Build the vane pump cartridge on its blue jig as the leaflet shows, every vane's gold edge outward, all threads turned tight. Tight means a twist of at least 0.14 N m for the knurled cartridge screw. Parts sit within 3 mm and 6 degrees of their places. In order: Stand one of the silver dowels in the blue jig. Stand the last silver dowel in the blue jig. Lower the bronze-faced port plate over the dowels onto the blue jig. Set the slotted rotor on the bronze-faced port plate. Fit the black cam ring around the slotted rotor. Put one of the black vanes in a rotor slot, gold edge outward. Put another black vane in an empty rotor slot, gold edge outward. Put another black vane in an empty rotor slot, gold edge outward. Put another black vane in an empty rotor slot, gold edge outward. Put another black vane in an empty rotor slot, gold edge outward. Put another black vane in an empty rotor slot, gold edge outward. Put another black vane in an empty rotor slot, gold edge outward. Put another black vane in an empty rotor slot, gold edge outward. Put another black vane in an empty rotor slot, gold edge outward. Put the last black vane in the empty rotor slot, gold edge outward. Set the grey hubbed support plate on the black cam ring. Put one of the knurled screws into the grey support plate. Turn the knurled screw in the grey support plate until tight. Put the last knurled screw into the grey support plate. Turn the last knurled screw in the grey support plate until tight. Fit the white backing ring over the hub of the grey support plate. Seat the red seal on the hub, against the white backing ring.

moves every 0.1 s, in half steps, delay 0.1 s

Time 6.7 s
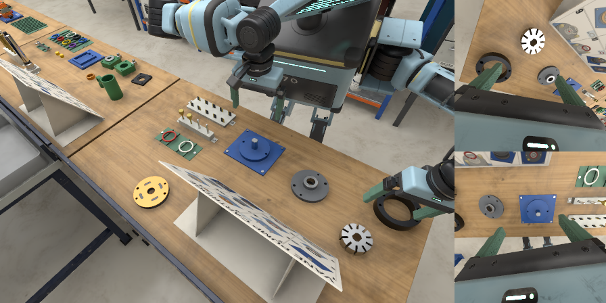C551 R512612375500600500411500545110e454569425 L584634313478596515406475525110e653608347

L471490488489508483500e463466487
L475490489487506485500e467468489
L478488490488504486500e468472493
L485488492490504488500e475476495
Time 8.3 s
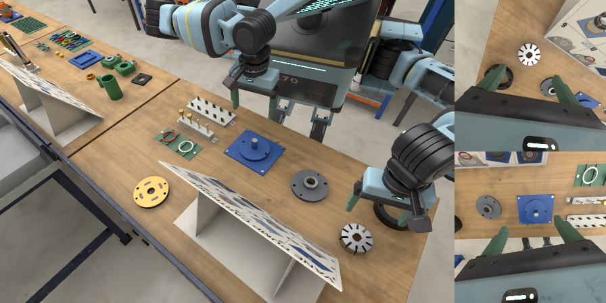C551 R509614378500600500411500546086e451570426 L574634308500600500406500534095e639597342

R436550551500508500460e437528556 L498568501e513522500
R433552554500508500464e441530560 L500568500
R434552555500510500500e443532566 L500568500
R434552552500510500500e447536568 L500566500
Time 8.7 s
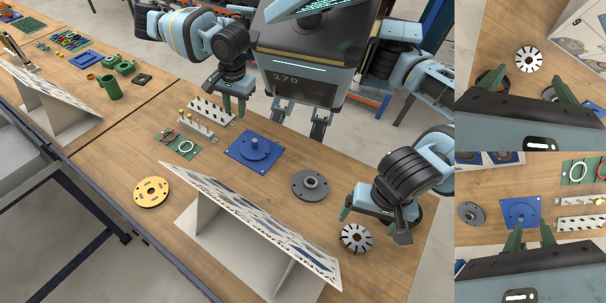C551 R496625389500600499415501552029e439576438 L574649308500600500406500534095e641602342

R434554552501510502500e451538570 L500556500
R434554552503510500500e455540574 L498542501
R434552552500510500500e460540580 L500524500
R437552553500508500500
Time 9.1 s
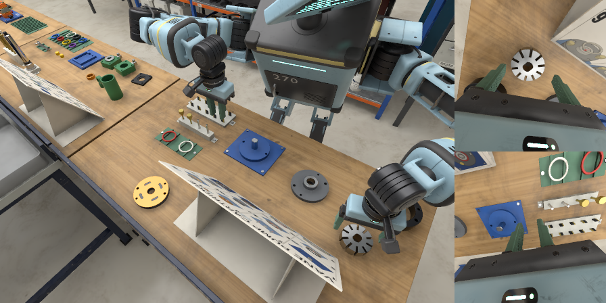C551 R481637400500600500419500558028e428584453 L574660308500600500406500534095e642607342

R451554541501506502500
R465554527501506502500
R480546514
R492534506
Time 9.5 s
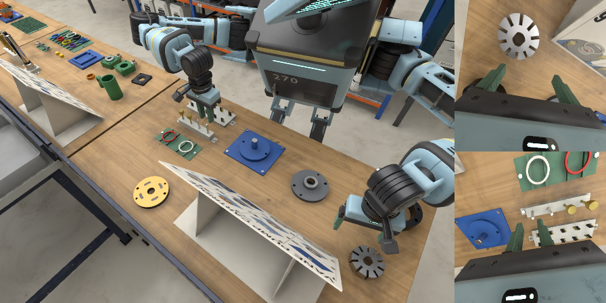C551 R472648408500600500422500562028e423593467 L574660308500600500406500534095e642608342

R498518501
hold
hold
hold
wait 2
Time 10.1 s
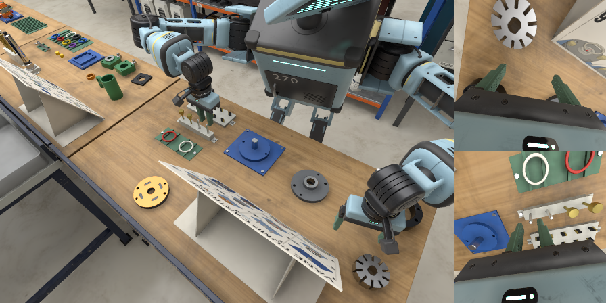C551 R471652409500600500422500562028e422595468 L574660308500600500406500534095e642608342

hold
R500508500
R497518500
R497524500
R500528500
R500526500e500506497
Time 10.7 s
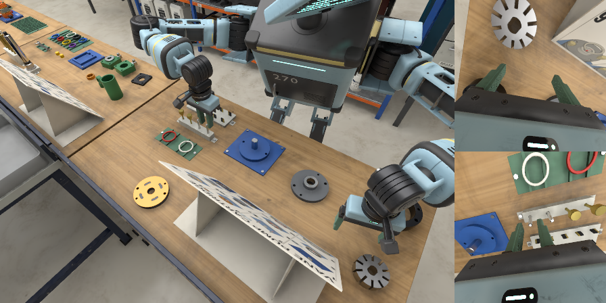C551 R471655408500600500422500562028e422597468 L574660308500600500406500534095e642608342

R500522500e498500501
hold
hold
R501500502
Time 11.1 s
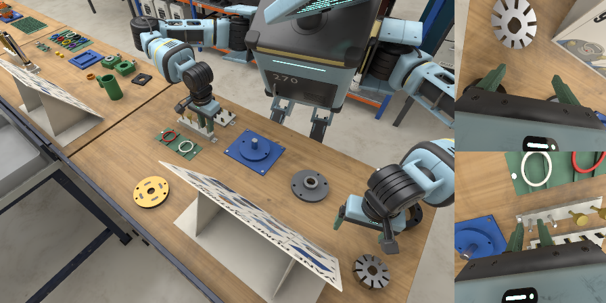C551 R471659408500600500422500562028e422597468 L574660308500600500406500534095e642608342

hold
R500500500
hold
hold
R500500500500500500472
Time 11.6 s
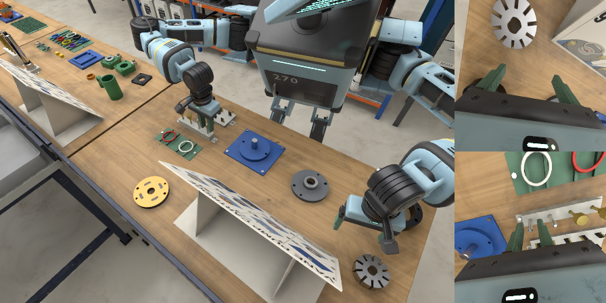C551 R471659408500600500422500562028e422597468 L574660308500600500406500534095e642608342

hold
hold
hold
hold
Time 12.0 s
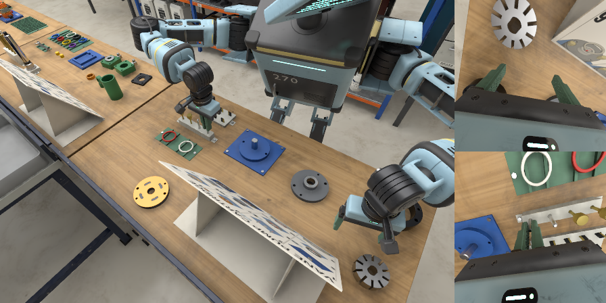C551 R471659408500600500422500562007e422597468 L574660308500600500406500534095e642608342

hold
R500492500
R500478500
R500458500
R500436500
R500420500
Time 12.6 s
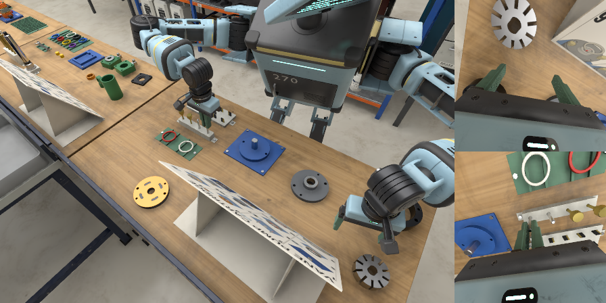C551 R471656409500600500422500562007e422596468 L574660308500600500406500534095e642608342

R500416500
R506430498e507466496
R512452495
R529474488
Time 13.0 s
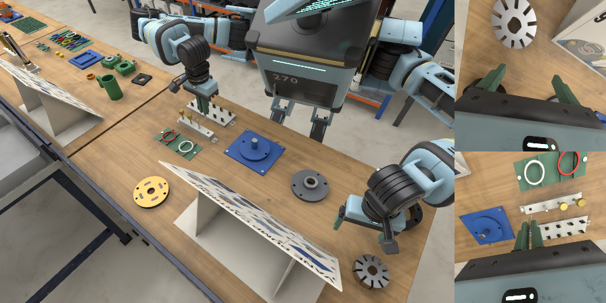C551 R471638408500600500422500562007e423589469 L574660308500600500406500534095e642608342

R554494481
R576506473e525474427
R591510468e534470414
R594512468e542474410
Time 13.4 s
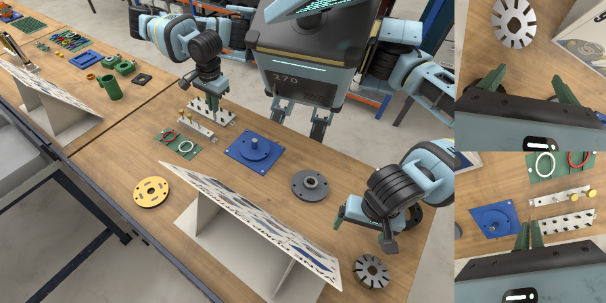C551 R480635405500600500422500562007e427584458 L574660308500600500406500534095e642608342

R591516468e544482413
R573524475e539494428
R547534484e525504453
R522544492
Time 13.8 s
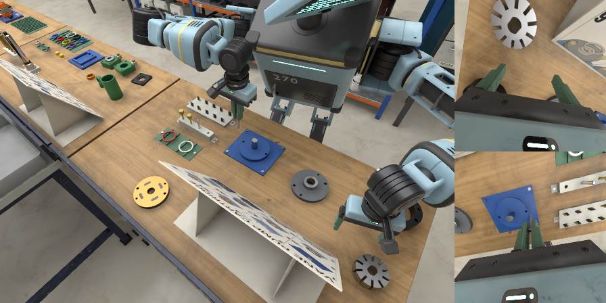C551 R501639398499600500422499562007e436580439 L574660308500600500406500534095e642608342

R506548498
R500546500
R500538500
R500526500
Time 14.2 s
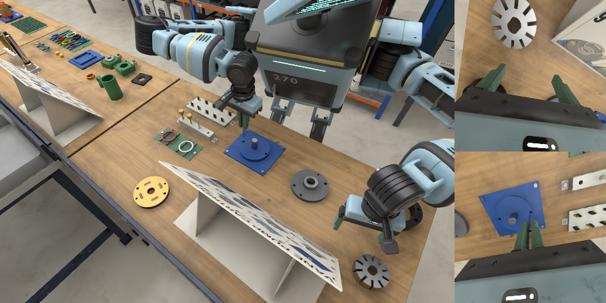C551 R504649397500600500422500562007e437584435 L574660308500600500406500534095e642608342

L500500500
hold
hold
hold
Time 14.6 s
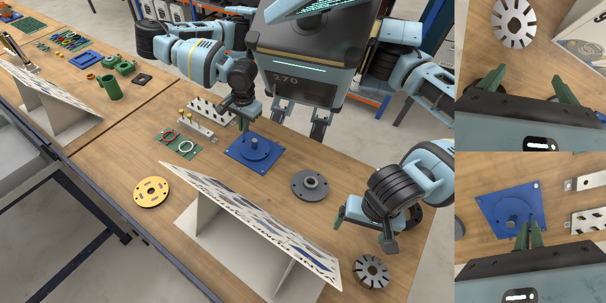C551 R504652397500600500422500562007e437586434 L574660308500600500406500534095e642608342

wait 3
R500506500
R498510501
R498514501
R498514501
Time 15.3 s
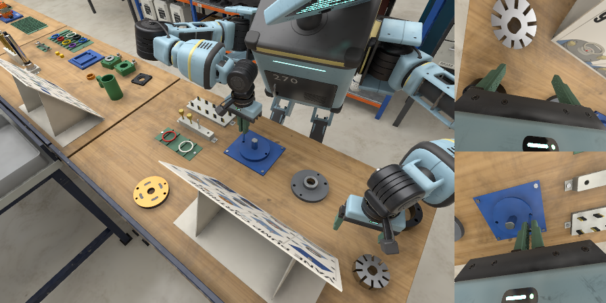C551 R504653397500600500422500562007e437587434 L574660308500600500406500534095e642608342

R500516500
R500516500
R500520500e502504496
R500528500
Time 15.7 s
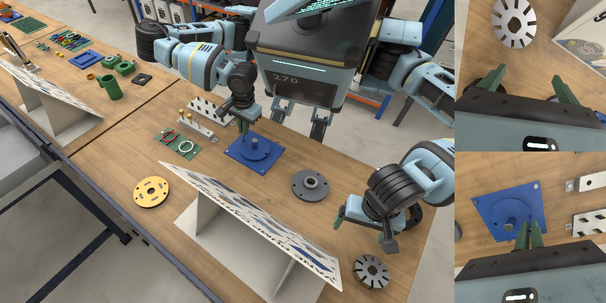C551 R504655397500600500422500562007e436588434 L574660308500600500406500534095e642608342

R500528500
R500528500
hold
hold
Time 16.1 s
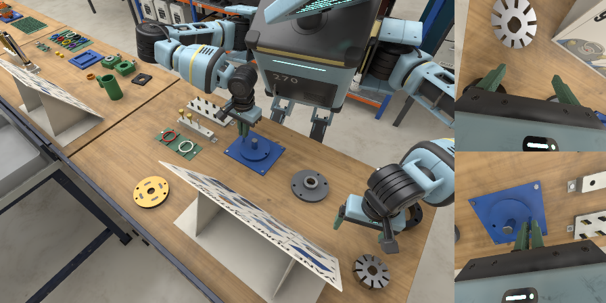C551 R504658397499600500422500562007e437589433 L574660308500600500406500534095e642608342

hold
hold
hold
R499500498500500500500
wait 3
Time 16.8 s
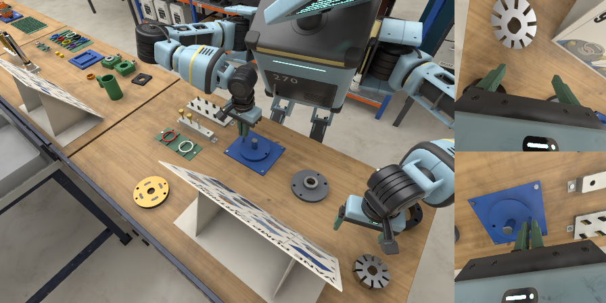C551 R503658397499600500422499562007e437589433 L574660308500600500406500534095e642608342

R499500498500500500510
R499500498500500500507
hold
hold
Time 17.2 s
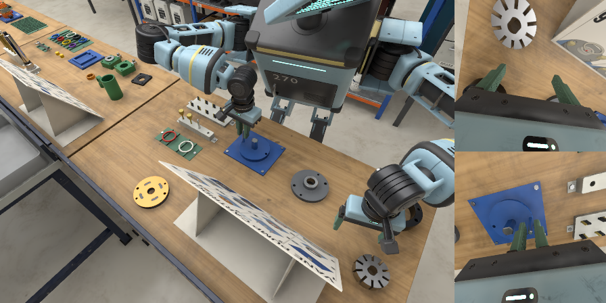C551 R503658397499600500422499562017e437589433 L574660308500600500406500534095e642608342

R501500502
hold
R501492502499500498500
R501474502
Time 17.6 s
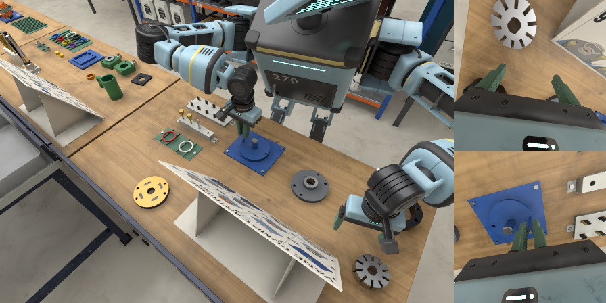C551 R503658397500600500422500562014e437589433 L574660308500600500406500534095e642608342

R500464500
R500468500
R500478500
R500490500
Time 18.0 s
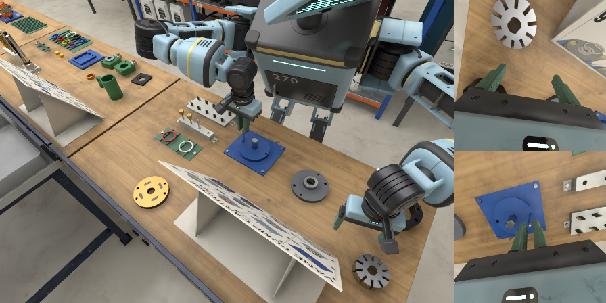C551 R504652397500600499422500562014e436586435 L574660308500600500406500534095e642608342

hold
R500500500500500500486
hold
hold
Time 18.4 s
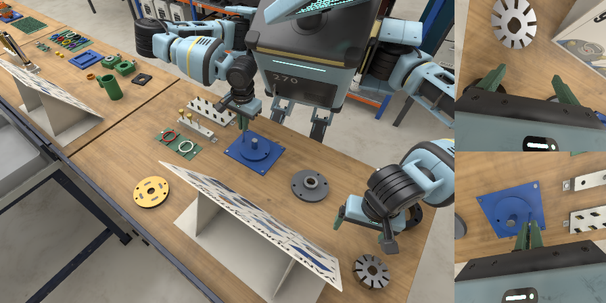C551 R504650397500600500422500562000e436586435 L574660308500600500406500534095e642608342

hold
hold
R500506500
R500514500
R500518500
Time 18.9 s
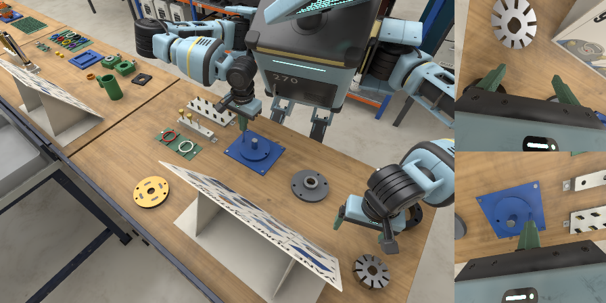C551 R503651397500600499422500562000e436586435 L574660308500600500406500534095e642608342

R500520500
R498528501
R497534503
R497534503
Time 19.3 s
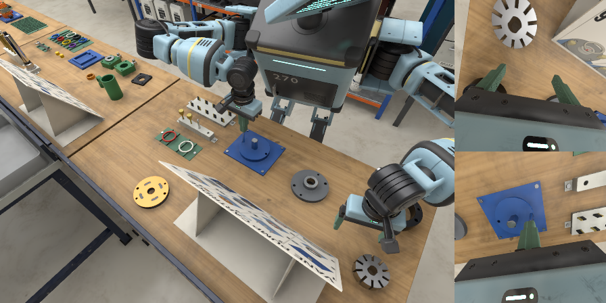C551 R504651397500600498422501562000e436587435 L574660308500600500406500534095e642608342

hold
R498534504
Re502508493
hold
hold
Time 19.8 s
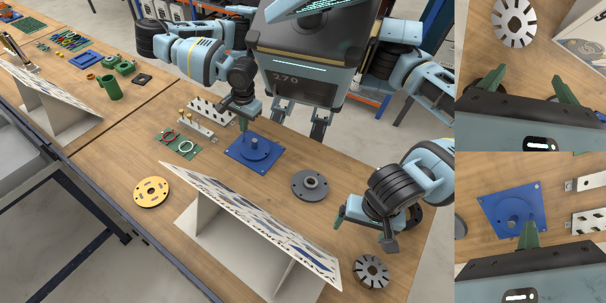C551 R504651397500600498422502562000e436586435 L574660309500600500406500534095e642608342

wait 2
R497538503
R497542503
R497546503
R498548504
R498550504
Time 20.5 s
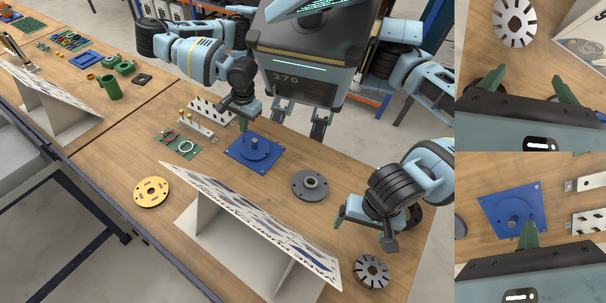C551 R504652397500600497422502562000e436586435 L574660309500600500406500534095e642608342

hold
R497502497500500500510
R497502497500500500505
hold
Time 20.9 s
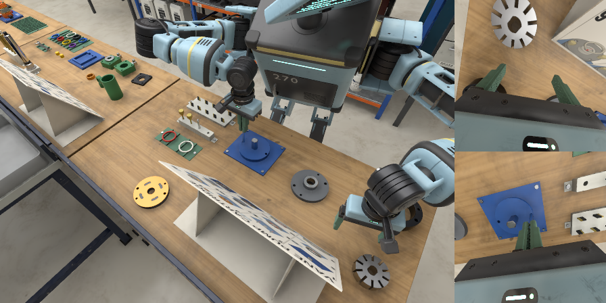C551 R504651397500600497422502562003e436586435 L574660308500600500406500534095e642608342

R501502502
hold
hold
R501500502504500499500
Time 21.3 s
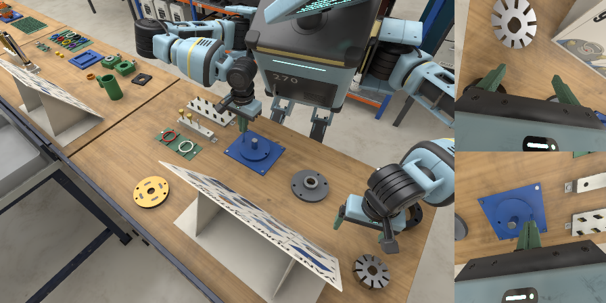C551 R503652396500600497422502562000e436586435 L574660308500600500406500534095e642608342

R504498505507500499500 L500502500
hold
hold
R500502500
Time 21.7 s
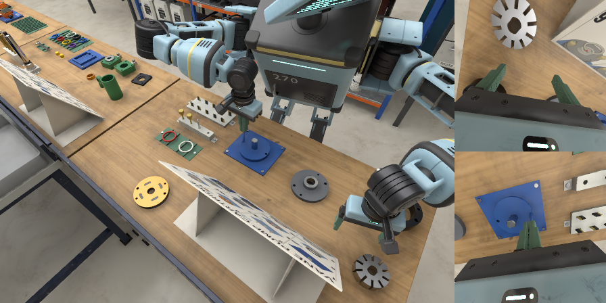C551 R504651397500600500422500562000e437586434 L574660308500600500406500534095e642608342

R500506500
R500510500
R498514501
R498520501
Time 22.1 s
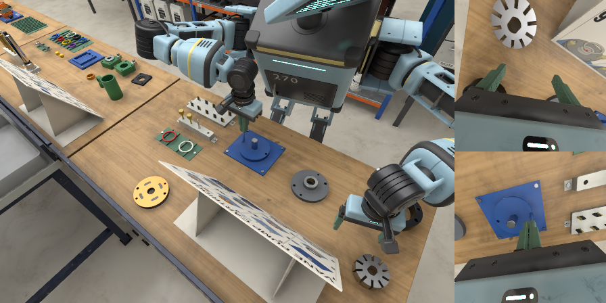C551 R504652397500600500422500562000e437586434 L574660308500600500406500534095e642608342

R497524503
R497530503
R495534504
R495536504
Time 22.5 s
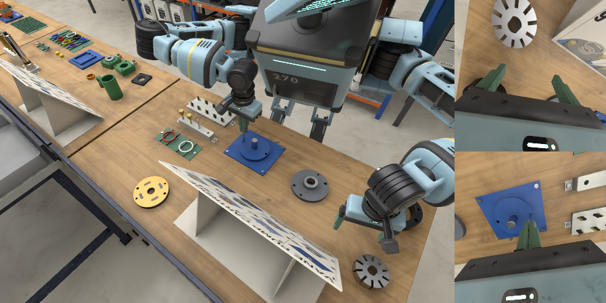C551 R504652397500600499422501562000e436587434 L574660308500600500406500534095e642608342

R499502498500500500500
hold
hold
hold
hold
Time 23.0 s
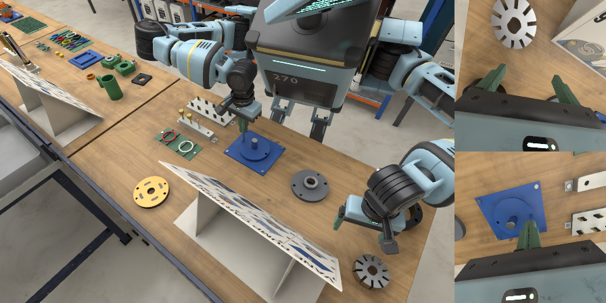C551 R504653397500600499422501562000e436587434 L574660308500600500406500534095e642608342

R500498500
R500486500
R498468501
R485452507
R466448515500500500528
